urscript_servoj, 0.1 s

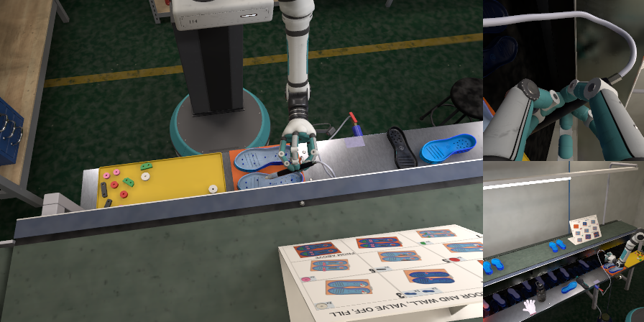R joints -34 58 109 47 -71 48, 674 207 175, 97 -18 -17, -6 -84 53, 16, tips 0 -10 139, 11 -9 141, 9 17 143, -8 18 144, -11 -10 141. Torso joints 764. Base. Camera 1037 -17 1035, -43 6 -90, 15 99 0
servoj([-0.5942, 1.0099, 1.9105, 0.8149, -1.2438, 0.8390])
rq_move(229)
set_thumb([0.000, -0.010, 0.139])
set_index([0.011, -0.009, 0.141])
set_middle([0.009, 0.017, 0.143])
set_ring([-0.008, 0.018, 0.144])
set_little([-0.011, -0.010, 0.141])
set_torso([0.764])
set_base([0.000, 0.000, 0.0000])

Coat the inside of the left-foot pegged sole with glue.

servoj([-0.5104, 1.0445, 1.9639, 0.7117, -1.3001, 0.7498])
rq_move(253)
set_thumb([0.001, -0.001, 0.132])
set_index([0.002, 0.016, 0.129])
set_middle([0.007, -0.015, 0.123])
set_ring([-0.008, -0.016, 0.122])
set_little([-0.001, 0.010, 0.131])
set_base([0.000, 0.000, 0.0001])
